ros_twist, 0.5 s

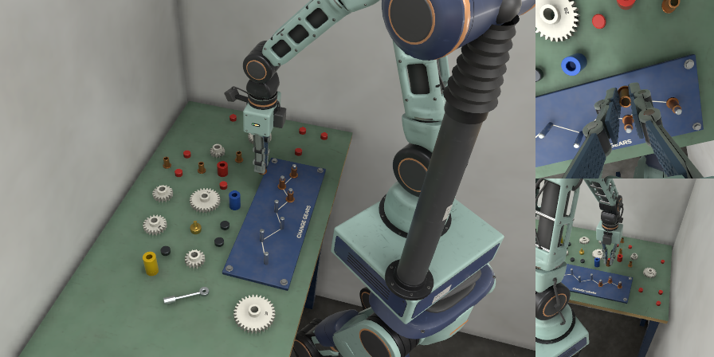R 380 144 102, 1 0 -100, 60 -80 1, 14. Camera -399 715 992, 57 -43 -70, -59 -81 2

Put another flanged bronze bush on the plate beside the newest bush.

twist: {linear: {x: -0.144, y: 0.029, z: -0.028}, angular: {x: 0.00, y: 0.00, z: 0.00}}
gripper: {position: 0.000}
